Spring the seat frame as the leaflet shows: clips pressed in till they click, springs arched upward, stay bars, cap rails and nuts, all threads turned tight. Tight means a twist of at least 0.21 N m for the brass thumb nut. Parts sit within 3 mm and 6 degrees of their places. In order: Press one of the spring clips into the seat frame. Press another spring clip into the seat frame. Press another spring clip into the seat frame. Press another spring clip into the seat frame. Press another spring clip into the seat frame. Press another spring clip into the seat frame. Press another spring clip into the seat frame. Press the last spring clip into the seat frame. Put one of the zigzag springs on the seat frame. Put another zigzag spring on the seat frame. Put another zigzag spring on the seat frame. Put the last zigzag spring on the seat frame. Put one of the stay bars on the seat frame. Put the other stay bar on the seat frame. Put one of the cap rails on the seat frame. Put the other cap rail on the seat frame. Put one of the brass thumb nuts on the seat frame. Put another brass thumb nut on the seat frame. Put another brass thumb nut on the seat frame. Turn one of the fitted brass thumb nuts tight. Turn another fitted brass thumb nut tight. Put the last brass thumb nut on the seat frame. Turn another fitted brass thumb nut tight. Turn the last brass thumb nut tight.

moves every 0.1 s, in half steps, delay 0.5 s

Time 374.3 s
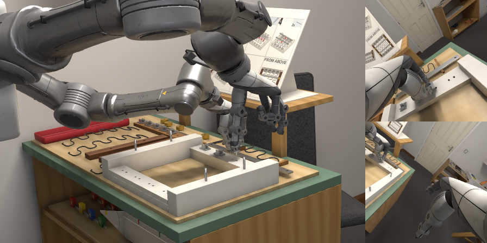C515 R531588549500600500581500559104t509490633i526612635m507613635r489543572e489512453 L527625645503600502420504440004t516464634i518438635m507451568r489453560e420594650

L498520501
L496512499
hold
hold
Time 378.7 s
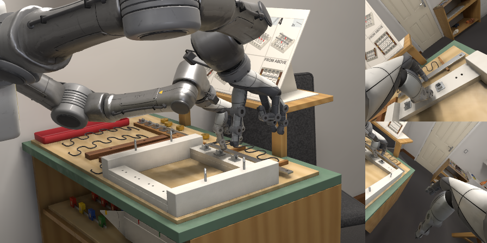C515 R531588548500600500581500559104t509490633i526612635m507613635r489543572e489512453 L522624655503600502420504440014t515471634i517427635m507453578r489456571e415595657

L445496601e446490553
L445496601
L446496603
L447496601
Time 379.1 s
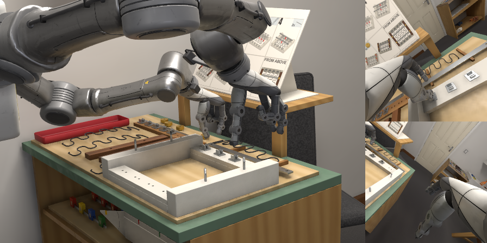C515 R531588549500600500581500559104t509490633i526612635m507613635r489543572e489512453 L511622676503600502420504440014t515471634i517428635m507453580r489456571e403595670

L447496599
L445500599
L445506599500502500500
L445516599e460480530
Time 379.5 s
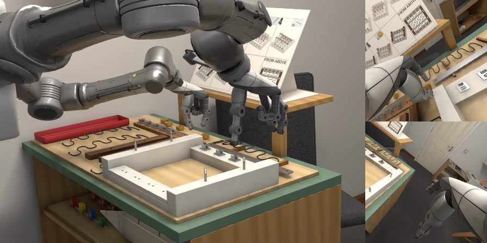C515 R531588549500600500581500559104t509490633i526612635m507613635r489543572e489512453 L500622697503600502420504441014t515471634i517428635m507453580r489456571e391594680

L449526592e466482526
L462536568
L476540541
L489526516
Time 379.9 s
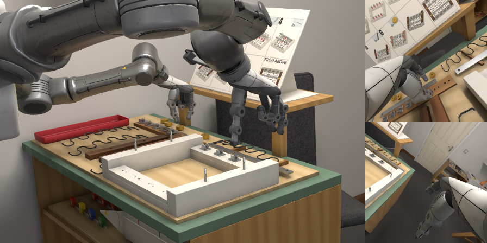C515 R531588549500600500581500559104t509490633i526612635m507613635r489543572e489511453 L489622718503600502419504441014t515471634i517428635m507453580r489456571e381591687

hold
hold
hold
L498510499
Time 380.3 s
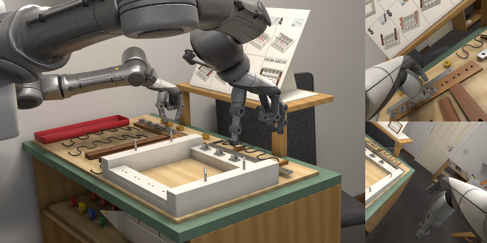C515 R531588549500600500581500559104t509490633i526612635m507613635r489543572e489511453 L481629733503600502419503441014t515471634i517428635m507453580r489456571e375589691

L498522499
L498526499
L498524499
L498514499
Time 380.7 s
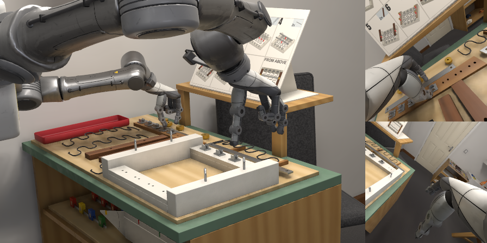C515 R531588549500600500581500559104t509490633i526612635m507613635r489543572e489511453 L481631734503600502419504441014t515471634i517428635m507453580r489456571e375589690

hold
hold
L498498499
Lt501496500i500504500
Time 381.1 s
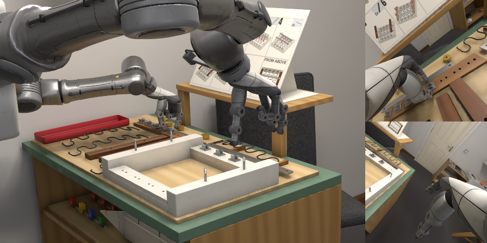C515 R531588549500600500581500559104t509490633i526612635m507613635r489543572e489511453 L481636734503600502419503441014t515471634i517428635m507453580r489456571e375591689

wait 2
Lt500497500i500504500
Li500504500
Lt500497500i500504500
Lt500497500i500504500
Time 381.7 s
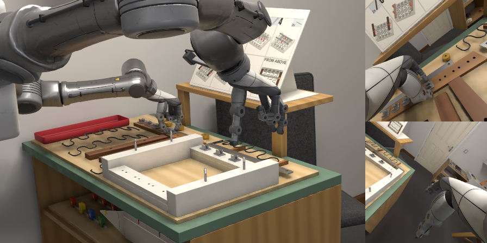C515 R531588549500600500581500559104t509490633i526612635m507613635r489543572e489511453 L481637734503600502419504441012t515469634i517429635m507453580r489456571e375592689

Li500504500
Lt500499500i500502500
Lt500495499i501506498m500500499r500500499
Lt500492498i501508497m500500496r500500497
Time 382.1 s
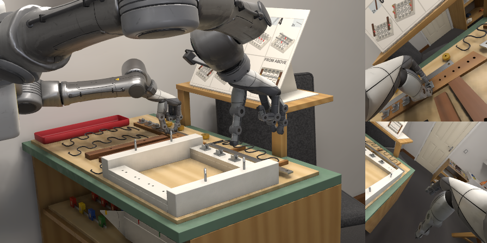C515 R531588549500600500581500559104t509490633i526612635m507613635r489543572e489511453 L481637734503600502419504441006t516466634i517434635m507453580r489456571e375592689

Lt501491497i502509497
Lt501488497i502511497m500500496r500500497
Lt501488497m500500497r500500497
Lt501489497m500500497r500500497
